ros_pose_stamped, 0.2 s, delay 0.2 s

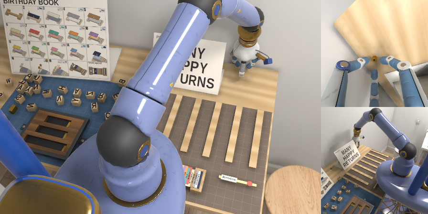R 639 -202 38, 17 0 -98, -49 87 -9, 30, tips 0 -23 146, 20 11 147, -20 11 146. Base. Camera -248 -218 896, 58 24 -78, 30 -95 -7
pose: {position: {x: 0.6390, y: -0.2021, z: 0.0382}, orientation: {x: -0.256, y: 0.963, z: -0.024, w: 0.083}}
gripper: {position: 0.0298}
thumb: {thumb_x: 0.0000, thumb_y: -0.0228, thumb_z: 0.1464}
index: {index_x: 0.0199, index_y: 0.0114, index_z: 0.1468}
middle: {middle_x: -0.0201, middle_y: 0.0112, middle_z: 0.1465}
base: {forward: 0.0000, left: 0.0000, turn_left: 0.000}

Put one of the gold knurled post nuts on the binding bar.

pose: {position: {x: 0.6437, y: -0.2036, z: 0.0185}, orientation: {x: -0.256, y: 0.963, z: -0.024, w: 0.083}}
gripper: {position: 0.0305}
index: {index_x: 0.0202, index_y: 0.0115, index_z: 0.1469}
middle: {middle_x: -0.0204, middle_y: 0.0113, middle_z: 0.1466}
base: {forward: 0.0001, left: 0.0000, turn_left: 0.000}
